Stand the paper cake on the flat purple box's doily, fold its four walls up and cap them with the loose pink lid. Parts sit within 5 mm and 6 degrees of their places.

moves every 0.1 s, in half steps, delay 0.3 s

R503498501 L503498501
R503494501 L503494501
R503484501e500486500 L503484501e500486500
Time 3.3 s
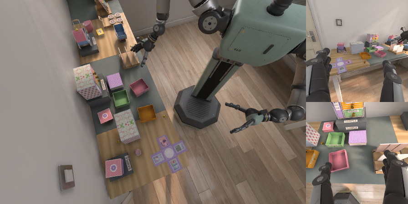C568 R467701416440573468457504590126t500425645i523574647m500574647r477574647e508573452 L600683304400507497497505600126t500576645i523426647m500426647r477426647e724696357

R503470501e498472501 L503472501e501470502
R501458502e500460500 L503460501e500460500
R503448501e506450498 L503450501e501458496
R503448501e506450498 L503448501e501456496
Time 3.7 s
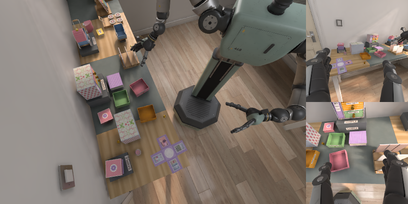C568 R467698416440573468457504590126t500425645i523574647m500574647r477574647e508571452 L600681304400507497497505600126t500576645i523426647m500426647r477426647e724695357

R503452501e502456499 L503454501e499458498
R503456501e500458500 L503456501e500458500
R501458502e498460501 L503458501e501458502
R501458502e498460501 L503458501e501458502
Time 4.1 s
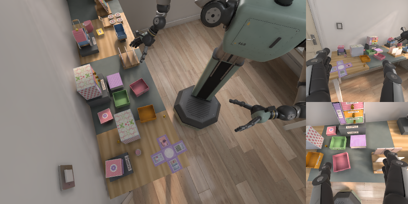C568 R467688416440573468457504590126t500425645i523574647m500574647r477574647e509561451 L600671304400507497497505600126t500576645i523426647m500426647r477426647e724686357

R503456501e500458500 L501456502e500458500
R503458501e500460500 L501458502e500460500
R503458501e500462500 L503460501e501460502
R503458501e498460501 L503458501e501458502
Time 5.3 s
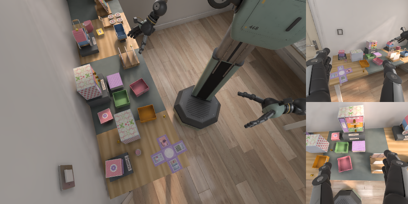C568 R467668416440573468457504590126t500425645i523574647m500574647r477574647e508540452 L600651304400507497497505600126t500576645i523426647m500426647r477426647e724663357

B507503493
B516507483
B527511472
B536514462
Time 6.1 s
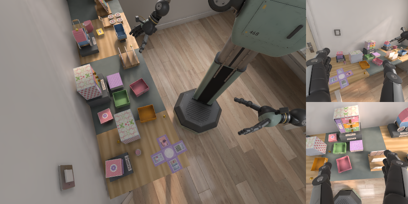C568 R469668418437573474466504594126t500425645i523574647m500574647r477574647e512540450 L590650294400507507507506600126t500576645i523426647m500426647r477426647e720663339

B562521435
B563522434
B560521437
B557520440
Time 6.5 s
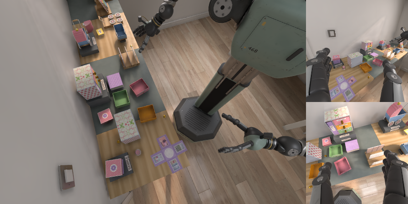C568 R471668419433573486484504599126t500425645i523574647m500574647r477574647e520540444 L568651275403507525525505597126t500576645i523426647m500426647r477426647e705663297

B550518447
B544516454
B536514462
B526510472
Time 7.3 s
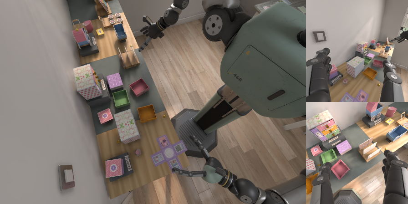C568 R477668421432573506513504599126t500425645i523574647m500574647r477574647e531540430 L527651255415507552552505585126t500576645i523426647m500426647r477426647e662663234

hold
hold
hold
hold
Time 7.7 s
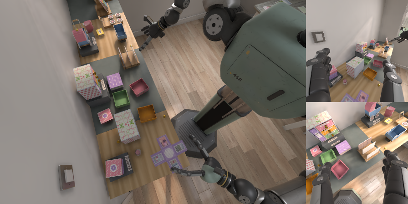C568 R478668422432573506514504599126t500425645i523574647m500574647r477574647e531540429 L527650256415507552553506585126t500576645i523426647m500426647r477426647e660663232

hold
hold
hold
R488524460476510498500 L494514502497500499500t500496500i500504500m500504500r500504500
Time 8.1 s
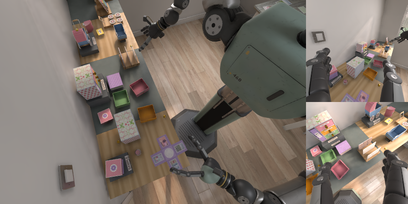C568 R477668422432573507514504599126t500425645i523574647m500574647r477574647e531540429 L527651255415507552553505585126t500576645i523426647m500426647r477426647e660663231

R471550417451522494500 L484532501494500496500t500493500i500507500m500507500r500507500
R467558399442526491500 L466554501489500493500t500490500i500510500m500510500r500510500
R468554397441528489500 L456570502486498490500t500490500i500510500m500510500r500510500
R473546393445528487500 L454576503486498490500t500491500i500510500m500510500r500510500
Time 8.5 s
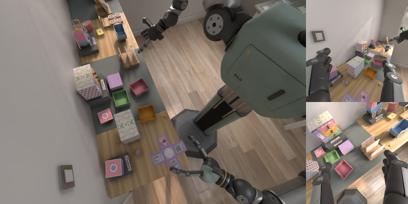C568 R475672416433574501519516597126t500425645i523574647m500574647r477574647e530542430 L526653256415508552553506585126t500574645i523428647m500428647r477428647e659664231

R479540391444530486500 L457578504484498491500t500492500i500510500m500510500r500510500
R481534390443530482500 L459578504484500491500t500494500i500511500m500511500r500511500
R484530387444530479500 L459576504483500489500t500494500i500511500m500511500r500511500
R485524383445532477500 L456576502483498489500t500493500i500511500m500511500r500511500
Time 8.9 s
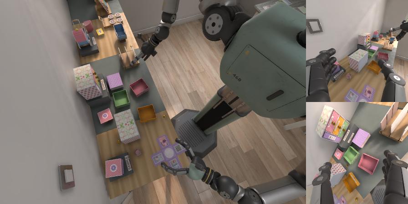C568 R468684392438576481541551575126t500425645i523574647m500574647r477574647e521556435 L516669256416519550553511584103t500562645i523441647m500441647r477441647e651666231

R484518381445532475500 L454578503486498490500t500492499i500511500m500511500r500511500
R486512380445534470500 L454578503486498490500t500492499i500510500m500510500r500510500
R490506379445534468500 L457576504483498489500t500491500i500505500m500505500r500505500
R496494379446534466500 L459576504483498489500t500490500i500503500m500503500r500503500
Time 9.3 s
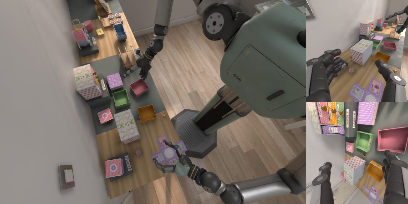C568 R464690366444574463564567537126t500425645i523574647m500574647r477574647e514571437 L506686257417531547553517583084t500555646i523454647m500454647r477454647e641669232

R502482379445534464500 L457576504484498491500t500490500
R505472380446536461500 L456576502484498491500t500496499i500505499m500505499r500505499
R507466381445536458500 L457576504486498490500t500501500i500501500m500501500r500501500
R504460384444534454500 L457576504486498490500t500499500
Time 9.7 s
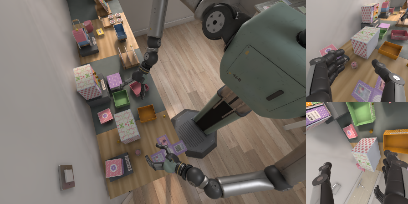C568 R461690339450568447584554491126t500425645i523574647m500574647r477574647e507587435 L495704258420543542554522581067t500546645i523461647m500461647r477461647e630671234

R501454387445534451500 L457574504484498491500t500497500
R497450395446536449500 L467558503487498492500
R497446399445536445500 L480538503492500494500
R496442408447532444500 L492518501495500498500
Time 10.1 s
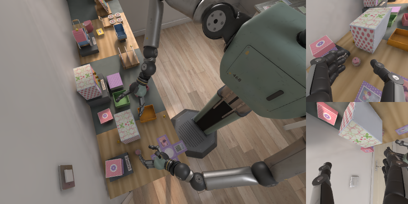C568 R462683313455558432587513453126t500425645i523574647m500574647r477574647e501599430 L485721258423552536555527579063t500543645i523462647m500462647r477462647e617672238

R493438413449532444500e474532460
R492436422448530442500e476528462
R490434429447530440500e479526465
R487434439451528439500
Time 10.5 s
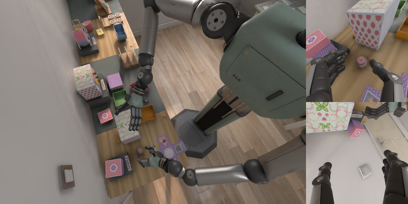C568 R460671292458547422567457439126t500425645i523574647m500574647r477574647e495610422 L480729259425557532556530577060t500540645i523462647m500462647r477462647e609671240

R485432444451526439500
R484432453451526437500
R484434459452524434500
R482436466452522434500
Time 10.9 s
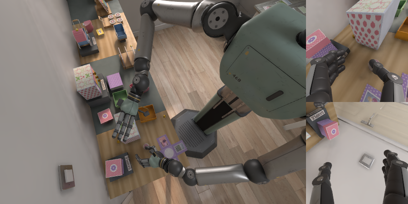C568 R457656277459534415524415454126t500425645i523574647m500574647r477574647e491615415 L481729259425557532556530577060t500540645i523462647m500462647r477462647e609671240

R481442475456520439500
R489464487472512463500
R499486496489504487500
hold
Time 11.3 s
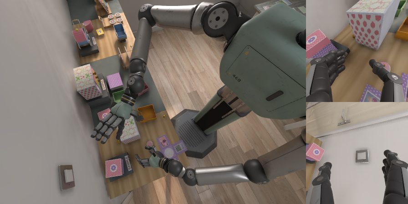C568 R453642268458523412473404488126t500425645i523574647m500574647r477574647e488619409 L481729259425557532556530577060t500540645i523462647m500462647r477462647e610671240

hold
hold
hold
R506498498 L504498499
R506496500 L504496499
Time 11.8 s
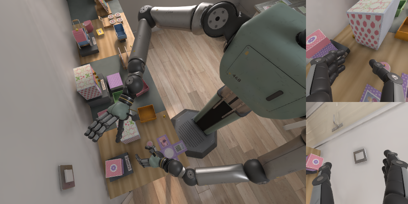C568 R451639267458520412462408497126t500425645i523574647m500574647r477574647e488620408 L481729259425557532556530577060t500540645i523462647m500462647r477462647e610672240

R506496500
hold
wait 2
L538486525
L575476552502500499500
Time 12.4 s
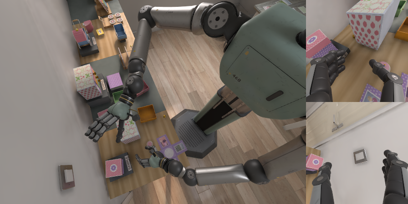C568 R452639267458520412462407497126t500425645i523574647m500574647r477574647e488620408 L481729259425557532556530577060t500540645i523462647m500462647r477462647e610672240

L592494563e589516518
L584514558
L550516535
L515506512500500500500
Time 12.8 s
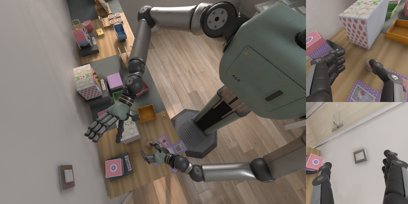C568 R452639267458520412462407497126t500425645i523574647m500574647r477574647e488620408 L491726266425557533556529578060t500540645i523462647m500462647r477462647e619674242

hold
hold
L489522504
L476542510
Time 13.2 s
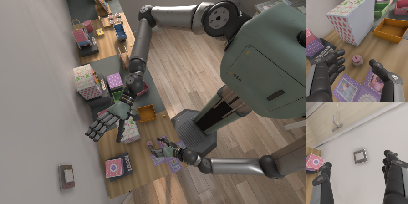C568 R452639268458520412462407497126t500425645i523574647m500574647r477574647e488620408 L499729272425557532556529578060t500540645i523462647m500462647r477462647e629675245

L469550513
L469546509
L477540508
L485530505
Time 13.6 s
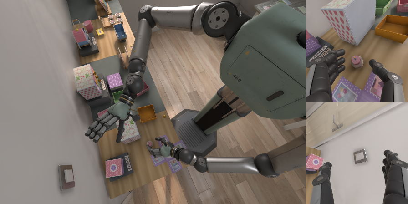C568 R452639267458520412462407497126t500425645i523574647m500574647r477574647e488620408 L495735273425557533556529578060t500540645i523462647m500462647r477462647e625676246

L494514502
hold
hold
hold
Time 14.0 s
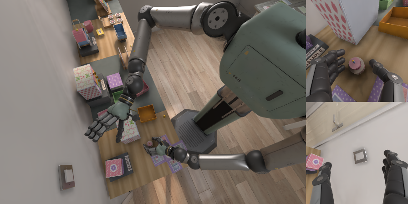C568 R452639267458520412462407497126t500425645i523574647m500574647r477574647e488620408 L490744275425557533556529578060t500540645i523462647m500462647r477462647e617676249

Lt500498500i500502500m500502500r500502500
Lt500495500i500505500m500505500r500505500
Lt500491500i500509500m500509500r500509500
Lt500489500i500511500m500511500r500511500
Lt500488500i500512500m500512500r500512500
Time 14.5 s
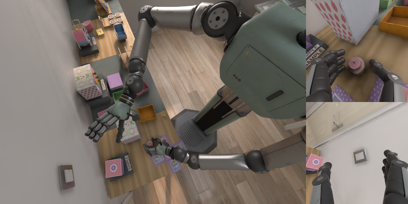C568 R452639267458520412462407497126t500425645i523574647m500574647r477574647e488620408 L490744275425558532556529578059t500540645i523463647m500463647r477463647e616676250

Lt500498500i500501500m500501500r500501500
Lt500495499i500503499m500503499r500503499
Lt500492498i500504499m500504499r500504499
Lt500492498
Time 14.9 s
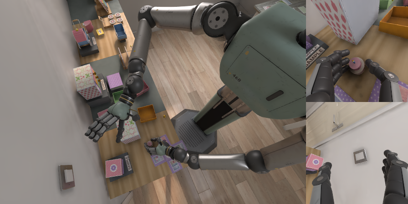C568 R452639267458520412462407497126t500425645i523574647m500574647r477574647e488620408 L490743275425558532556529578036t500529645i523475647m500475647r477475647e616676250

hold
Li500502500r500505499
Lm500504499r500506499
Li500501500
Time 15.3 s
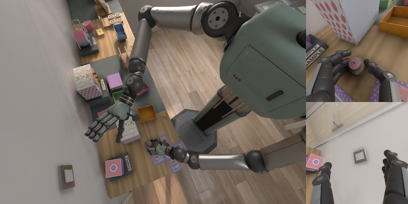C568 R452639267458520412462407497126t500425645i523574647m500574647r477574647e488620408 L490743275425558532556529578031t500525644i523478646m500476646r477475647e616676250

R506502500501500497500t500501500i500499500m500499500r500499500
R523522507504500486500t500505500i500495500m500495500r500495500
R541546515506500475500t500508500i500492500m500492500r500492500
R561572523508500468500t500510500i500490500m500490500r500490500e507494514
R573588528510500467500t500510500i500490500m500490500r500490500
R580594529508500470500t500508500i500489500m500489500r500489500 L503492501
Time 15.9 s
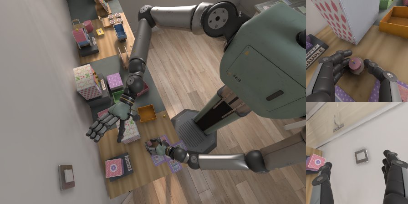C568 R453641268459523412458409496126t500426645i523572647m500572647r477572647e488619409 L490743275425558532556529578031t500526644i523479646m500477646r477476647e616676250

R578594530507502472500t500507499i500489499m500489499r500489499 L502484499
R578594528508502474500t500506499i500489499m500489499r500489499 L502474499
R579596527507500472500t500506500i500489500m500489500r500489500 L506466498
R578594528507500472500t500507499i500489500m500489500r500489500 L522464490
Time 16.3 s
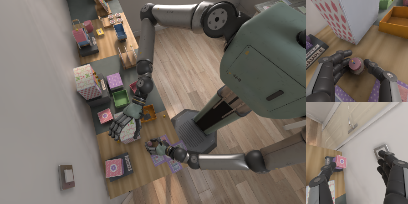C568 R468660274466537414438422491104t500438646i523559647m500559647r477559647e491620412 L490743275425558532556529578031t500526644i523479646m500477646r477476647e617676250

R578596528508500474500t500508499i500489500m500489500r500489500 L539468484
R578594528507500477500t500510500i500489500m500489500r500489500 L559482480
R578594530507500477500t500510500i500489500m500489500r500489500e516530499 L569494474e564494476
R578594528505500477500t500510500i500488500m500488500r500488500e518530496 L575500472e567490474
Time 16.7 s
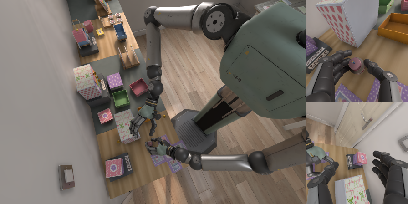C568 R484682280474548416423438488084t500444645i523546647m500546647r477546647e495625415 L492737274425558532556529578031t500526644i523479646m500477646r477476647e620676248

R576596529505500477500t500510500i500489500m500489500r500489500 L577502473e567488479
R576596531505500479500t500510500i500495500m500495500r500495500 L576502474e567486481
R576592529506500481500t500511500i500496500m500496500r500496500 L573502473e563484480
R568582525505500483500t500512500 L558500478
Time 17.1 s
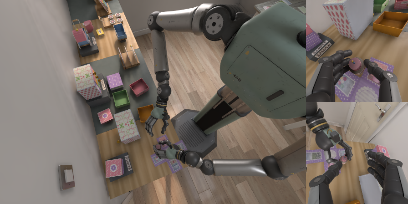C568 R501703286484556419413453485061t500455645i523533646m500533646r477533646e500632415 L506734269425558532556529578031t500526644i523479646m500477646r477476647e634675244

R554566521504500486500t500502500 L542500486
R529536511t500510498i500493499m500493499r500493499 L521498493
R510512503501500497500t500502500i500499500m500499500r500499500
Rt500505500
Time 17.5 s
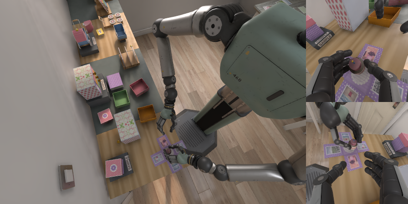C568 R517723292493561421407467484043t500466645i523526646m500526646r477526646e505641414 L521735263425558532556529578031t500526644i523479646m500477646r477476647e648671240

Rt500506499i500499500m500499500r500499500
Rt500514496i500494498m500494498r500494498
Rt500501500i500501500m500501500r500501500
R503498501i500503501m500503501r500503501
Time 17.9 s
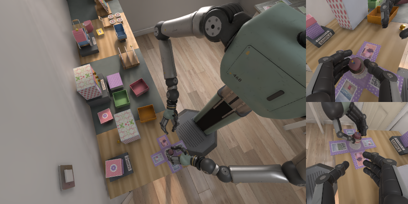C568 R520728294495562421406471484035t500471645i523523646m500523646r477523646e507643413 L523735262425557533556529578031t500526644i523479646m500477646r477476647e650670239

R501498502
hold
hold
hold
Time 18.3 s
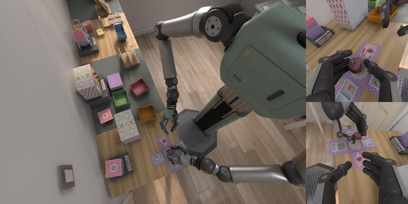C568 R520728294495562421406471484028t500477644i523523646m500523646r477523646e507643413 L523735262425557533556529578031t500526644i523479646m500477646r477476647e650670239

L499518498
L499534496
L499534496
L499526498
L500520500
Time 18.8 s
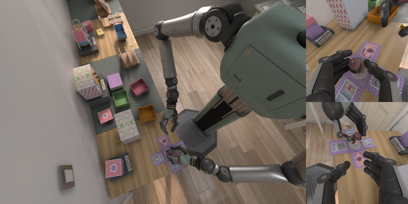C568 R520728294495562421406471484033t500474644i523524647m500524647r477524647e507643413 L523736262425558533556529578031t500526644i523479646m500477646r477476647e649671239

L502512499
L502506499
hold
hold
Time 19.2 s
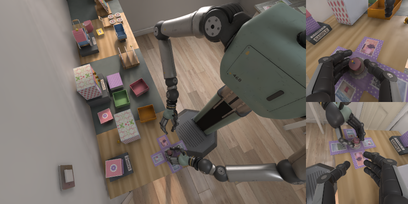C568 R520728294495562421406471484033t500474644i523524647m500524647r477524647e507643413 L522743262425557533556529578031t500526644i523479646m500477646r477476647e647672241

R491524467 Lt500498500m500501500r500503499
R479550433 Lt500501500m500501500r500501500
R475558422 L502500499i500499500m500499500r500499500
R476556430 L502496499t500501500
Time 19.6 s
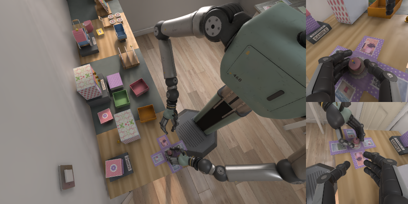C568 R520728294495562421406471484033t500474644i523524647m500524647r477524647e507643413 L522744262425557533556529578030t500525644i523479646m500477646r477475647e646672241

R487544458 L503492501t500501500i500498500m500498500r500499500
R497532486 L503488501t500501500i500498500r500499500
R503522501 L503484501t500505500i500494500m500495500r500495500
R503516501e500504487 L504482501t500509500i500489500m500491500r500492500
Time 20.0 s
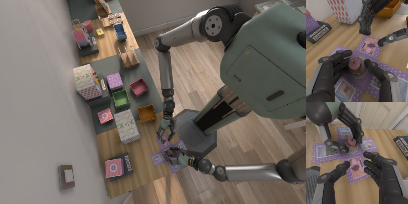C568 R515740279495561421406471484033t500474644i523524647m500524647r477525647e508654400 L522744262425558533556529578033t500527644i523479646m500476646r477474647e646672241

R501514504 L517482494t500512500i500486500m500488500r500489500
L531482487499502503500t500513500i500486500m500487500r500489499
R501512504503500497500 L540484493487510506500t500513500i500487500m500488500r500489499
Rt500499501 L542486505476518510500t500508500r500492500
